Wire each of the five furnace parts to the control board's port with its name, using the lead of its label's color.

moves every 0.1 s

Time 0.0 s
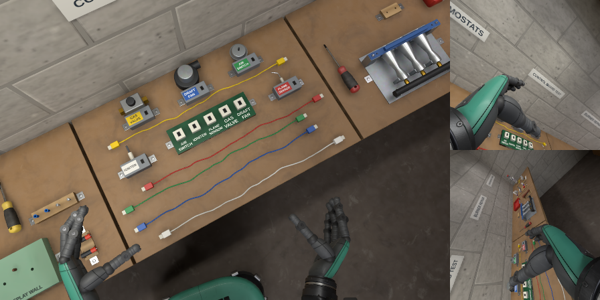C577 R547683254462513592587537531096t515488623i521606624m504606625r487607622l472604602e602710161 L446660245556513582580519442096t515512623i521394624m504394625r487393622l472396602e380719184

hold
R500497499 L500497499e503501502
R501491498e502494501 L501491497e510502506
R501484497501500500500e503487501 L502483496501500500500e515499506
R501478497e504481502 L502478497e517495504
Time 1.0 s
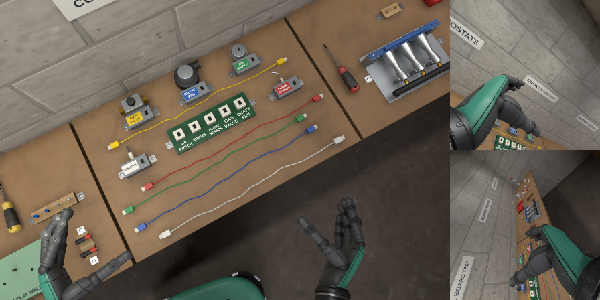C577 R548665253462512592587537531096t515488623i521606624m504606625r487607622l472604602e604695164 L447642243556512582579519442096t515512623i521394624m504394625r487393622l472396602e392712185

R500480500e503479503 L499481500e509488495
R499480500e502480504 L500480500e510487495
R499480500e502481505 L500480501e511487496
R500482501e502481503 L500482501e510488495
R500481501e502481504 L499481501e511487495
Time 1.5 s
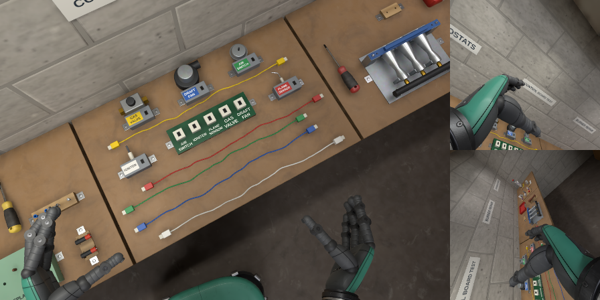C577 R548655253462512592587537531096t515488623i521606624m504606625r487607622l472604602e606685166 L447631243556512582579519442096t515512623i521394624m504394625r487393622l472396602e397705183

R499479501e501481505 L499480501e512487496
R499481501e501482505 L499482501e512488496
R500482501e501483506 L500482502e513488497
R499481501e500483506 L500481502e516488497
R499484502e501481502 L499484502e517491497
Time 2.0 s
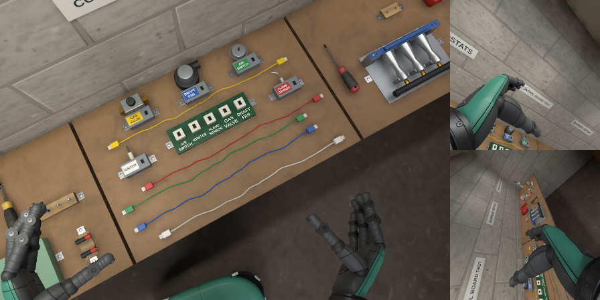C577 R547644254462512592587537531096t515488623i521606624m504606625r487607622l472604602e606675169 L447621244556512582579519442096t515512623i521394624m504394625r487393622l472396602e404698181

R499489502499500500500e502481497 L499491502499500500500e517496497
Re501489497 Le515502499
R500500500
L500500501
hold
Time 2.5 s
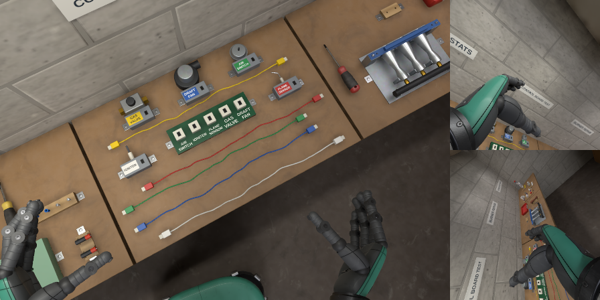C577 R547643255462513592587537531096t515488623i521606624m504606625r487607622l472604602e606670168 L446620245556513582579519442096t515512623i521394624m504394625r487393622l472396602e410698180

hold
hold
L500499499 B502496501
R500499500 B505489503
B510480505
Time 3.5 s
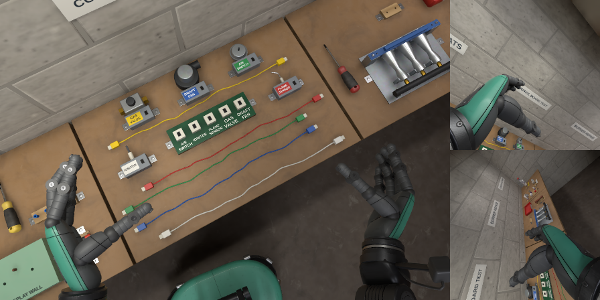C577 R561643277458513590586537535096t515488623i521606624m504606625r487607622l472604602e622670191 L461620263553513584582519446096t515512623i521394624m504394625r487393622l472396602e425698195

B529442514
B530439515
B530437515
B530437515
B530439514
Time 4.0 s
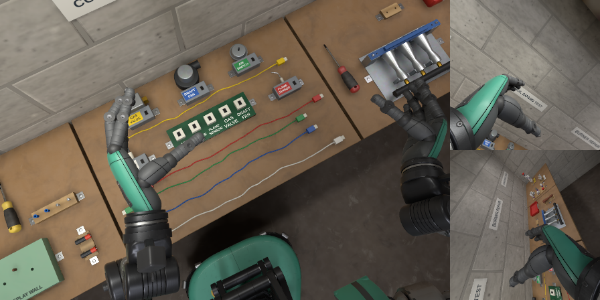C577 R578643308453513588584537539096t515488623i521606624m504606625r487607622l472604602e643670224 L479620288548513587585519450096t515512623i521394624m504394625r487393622l472396602e446698218

B529441514
B527445513
B524450512
B521456510
B518463509
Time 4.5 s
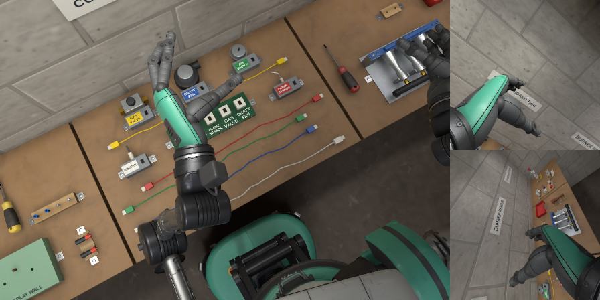C577 R591643334450513585582538543096t515488623i521606624m504606625r487607622l472604602e660670254 L493620310544513589587519454096t515512623i521394624m504394625r487393622l472396602e464698239

B514471507
B510479505
B506488503
hold
hold
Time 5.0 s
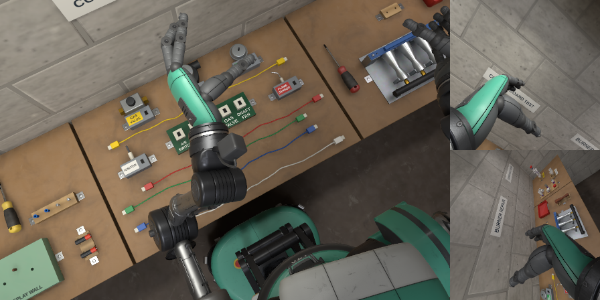C577 R594643341448513585582538544096t515488623i521606624m504606625r487607622l472604602e665670265 L496620316543513589587519455096t515512623i521394624m504394625r487393622l472396602e469698246

hold
hold
hold
hold
hold
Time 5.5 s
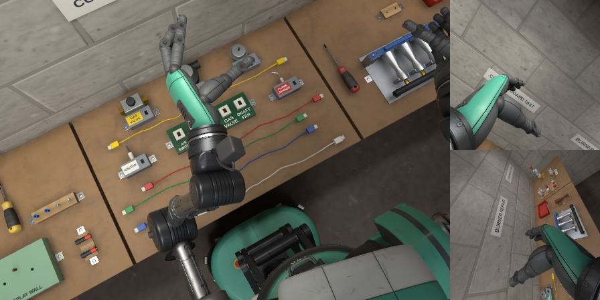C577 R594643341448513585582537544096t515488623i521606624m504606625r487607622l472604602e665670265 L496620316543513589587519455096t515512623i521394624m504394625r487393622l472396602e469698246

hold
hold
Li499500500m500504500
Li498500500m500524497r500516501l500505502
Li496500500m501550480r500543492l502529507
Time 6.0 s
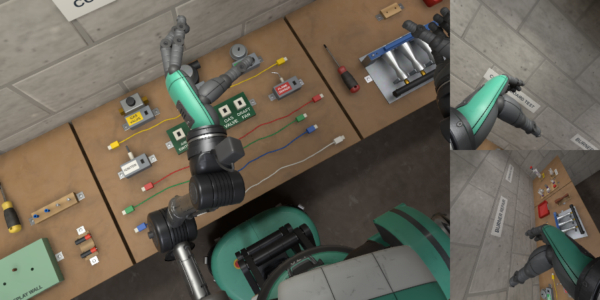C577 R594643341448513585582537544096t515488623i521606624m504606625r487607622l472604602e665670265 L496620316543513589587519455094t515512623i520394624m504410624r487403623l472400604e469698246

Li495500500m502554456r502562465l506558491
Lm502534457r503547448l507558463
Lm501512474l504532455
Ll500507467
Lm500501495l500500490
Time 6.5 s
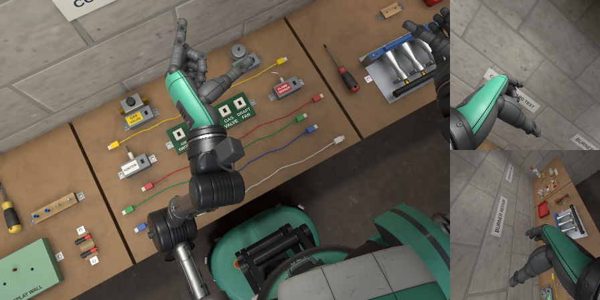C577 R594643341448513585582537544096t515488623i521606624m504606625r487607622l472604602e665670265 L496620315543513589587519455071t515512623i515396624m506456578r490460570l478461562e469698246

Lr500500495l501500495
Ri499500500m500496500
Ri497500500m500476497r500484501l500495502 Lr500500498l501500498
Ri496500500m501450480r500456492l502471507 Lr500500499l500499500
Ri495500500m502445456r502438465l506442491
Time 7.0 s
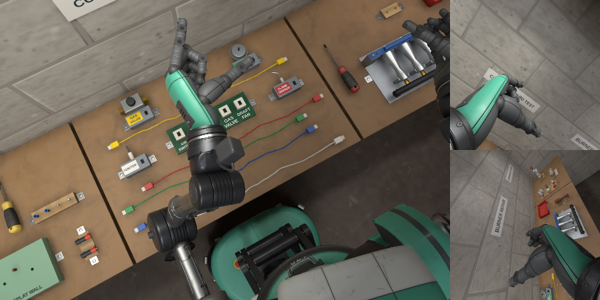C577 R594643341448513585582537544083t515488623i518605624m505566614r487574619l473585608e665670265 L496620315543513589587519455071t515512623i515396624m506456575r490460566l479461560e469698246

Rm502466457r503453448l507442463
Rm501488474r502479458l505468455
Rl501493470
Rm500499495l500501487
Rr500500498
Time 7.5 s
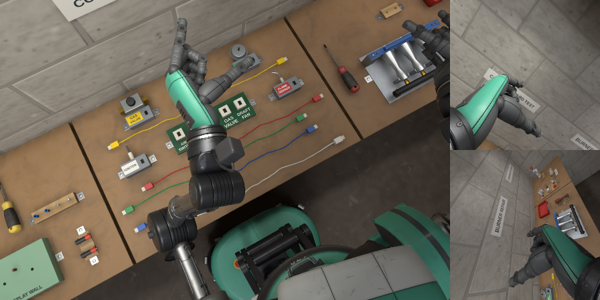C577 R594643341448513585582537544072t515488623i515605624m506544576r490539569l479539562e665670265 L496620315543513589587519455071t515512623i515396624m506456575r490460566l479461560e469698246

Rr500500498l500501497
Rl500500499
Rr500500498
hold
Rr500501499
Rr500501499
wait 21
R500497501502499495500t500502501i500494502 L499501500t500498501i500502501e496499498
R500494503503498490500t500507502i500487502 L497502501499499501500t500493501i500507501e491498496
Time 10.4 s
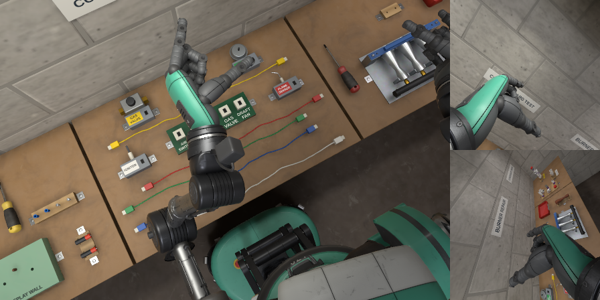C577 R594642341448513585582535545071t515488623i515604624m506544575r490540566l478539560e665670265 L496620316543513589587519455070t515512623i515397625m506456575r490460566l479461560e469698246

R499493506503497486500t500512501i500484501 L494504503498498503500t500488501i500512501e488496494
R499492508504497484500t500513501i500488500 L493507506497498504500t500486501i500512500e486496493
R499493511504497482500i500491500 L491510508497498504500i500511500e485496492
R498494513503497482500i500489500 L488512509496497505500i500511500e486498492
R498495515503497482500t500504498i500489500 L486513510495496506500t500497498i500511500
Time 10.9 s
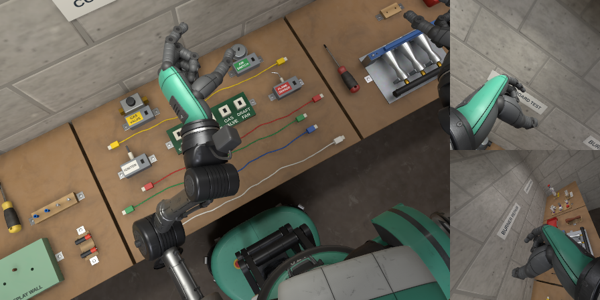C577 R593639346449524583586506551045t515503625i515583626m506544575r490540566l478539560e663672269 L491624319538521590588523458045t515496625i515415626m506456575r490460566l479461560e461696242

R498496516503497481500t500508499i500489499 L486515510494496507500t500492500i500511500
R498498517502497481500t500510500i500495500 L484518511493496508500t500489500i500512500
R498500518501498481500t500511500i500495500 L483520511493496509500t500489500i500505500
R498503520500498481500t500511500i500496500 L481521512492496509500t500491500i500505500
R497505522500498481500t500510500i500496500 L480523512491495509500t500490500
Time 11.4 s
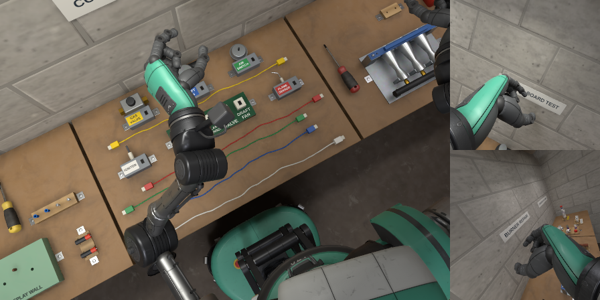C577 R593640355456539581580476555026t515517624i515572625m506543574r490540566l478539560e657680280 L482635325527537589587531461025t515483625i516428626m506456574r490460566l479461560e457697239

R497507522499499481500t500504499i500493499l501500499 L479524511491495510500t500496499i500509498m500500499l500500499
R497509522499499481500t502519495i503477493m500500497r500500498l501501498 L479526511490496511500t501480495i502523493m500500497r500499498l500500498
R496513523498499482500t500502500i499500500m500501500r501500500l501500500 L477528510489496511500t500498500i500499500m500500501r500499500l500501500e489499491
R495516524497499482500t501512498i501492498m500500499r500500499l500500499e490505510 L477530509488496511500t501489498i501505499m500500499r500500499l500500499
R494518524496499482500t499493502i498512503m500500502r500500501l500500501e490505510 L476530508488496511500t499507502i498487503m500500502r500500501l500500501
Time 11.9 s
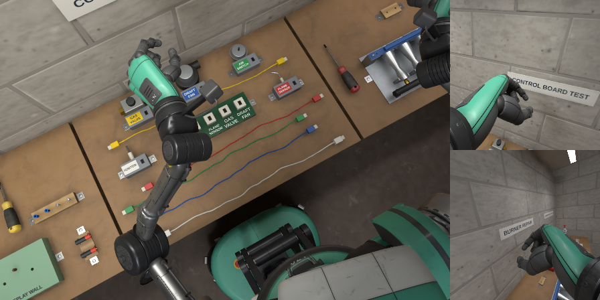C577 R591646368470555578565452559008t516529623i516562624m506544573r490540565l479539559e651685287 L469650330511557581583540461008t516471623i516439624m506456574r490459565l478461559e452697234

R494520524495499482500 L476531507488496511500
R493524523494499482500m500500501 L476532506487497511500m500500501
R492525522494499482500 L477532505486497511500
R491527521494498482500 L477533503486497511500i500499500
R490530519493498483500 L477533502486498511500
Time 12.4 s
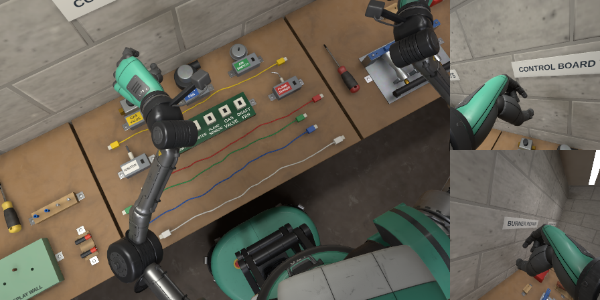C577 R587660380489570571545440566017t515524624i515569625m506544575r490540566l479539560e644689293 L456669333492576565576546455016t515476624i515431625m506456574r490459566l478461560e449698231

R488532518493498483500 L477533501486499511500
R487533516492498483500 L478534500485499511500e493499492
R486534515492497483500 L478535498485499510500
R485535513492496484500 L478534497485499510500
R484537511491496484500e485505508 L479534496485500510500
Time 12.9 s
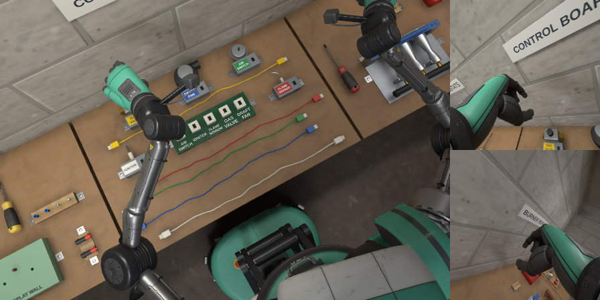C577 R581678388509579560522440577017t515524624i515569625m506544575r490540566l479539560e636693297 L443688332475587542568547443017t515476624i515431625m506456574r490459566l478461560e446699227

R483538509491496484500e485504508 L480534495485500509500
R482538507491496484500 L480535493485500508500
R482539505491495484500 L480536492484500508500
R481541504491495484500 L481535492484501509500
R480542502491494485500 L482535491484501508500
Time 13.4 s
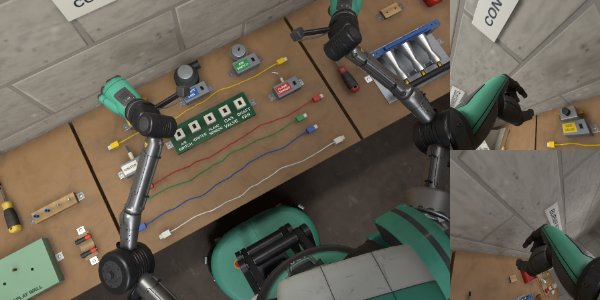C577 R572699391530583548498451587017t515524624i515569625m506544575r490540566l479539560e627696301 L432707327461590517560539430017t515476624i515431625m506456574r490459566l478461560e444701224

R479542500491494485500 L482535490485501508500e497501494
R478542498490494485500 L482536489485501507500
R477542496490493485500 L483536488484502507500
R477544494491492485500 L484537488484502507500
R476544493491492486500e480508503 L484537487484502506500
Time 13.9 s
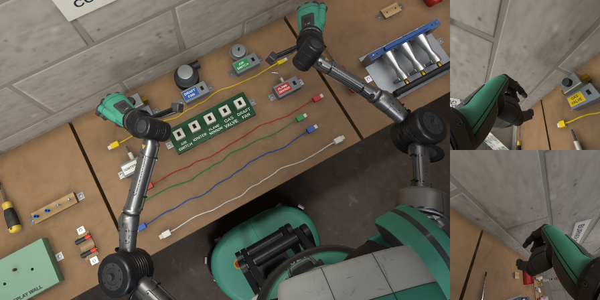C577 R561722390548579538475470592017t515524624i515569625m506544575r490540566l479539560e617702303 L422726320448585492554525419017t515476624i515431625m506456574r490459566l478461560e443703221

R476544491491492486500 L485538487484502506500
R476542490492492487500 L485537486485502505500
R477542489492492487500 L487535487486502505500
R481535490493493489500 L489531488488502504500
R484529491494494492500 L492526490490502503500
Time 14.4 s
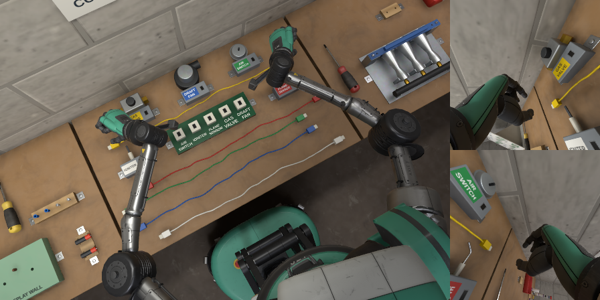C577 R549744384561571535457493590017t515524624i515569625m506544575r490540566l479539560e605707304 L414745313440575472549507413017t515476624i515431625m506456574r490459566l478461560e444707220

R488523493496495494500 L494519492492502502500e500501500
R491516495497496496500 L496514495494501502500
R496508497498498498500 L497507497
hold
hold
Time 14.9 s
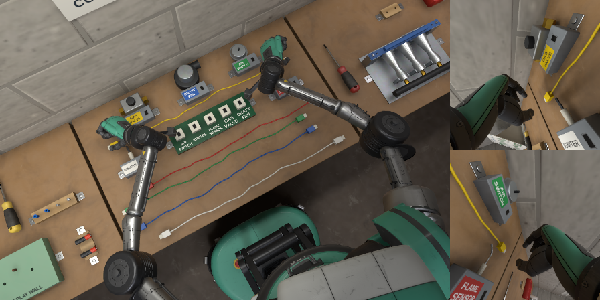C577 R545752382564568535452500588017t515524624i515569625m506544575r490540566l479539560e601709303 L412752310438571467547500412017t515476624i515431625m506456574r490459566l478461560e445708220

R500499500
hold
hold
R499505500 L500506502
R498512500 L501512503
R498518500500501499500 L502518504
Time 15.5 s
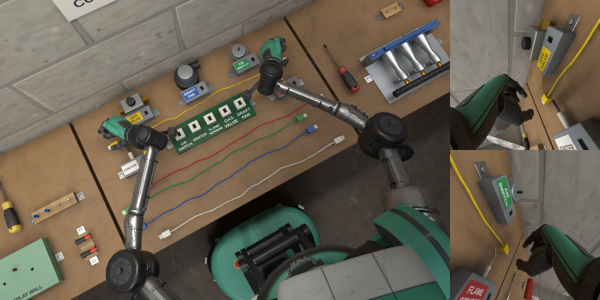C577 R545755382564568534453500588017t515524624i515569625m506544575r490540566l479539560e600710303 L412755311438571467548500412017t515476624i515431625m506456574r490459566l478461560e446709221

R498520500 L501521503
R499519500501500500500e495504498 L500522502
R500517500e497503499 L500519501
R500514500 L501515500
R500513499t500502500i500498500 L500513499t500497500i500502500
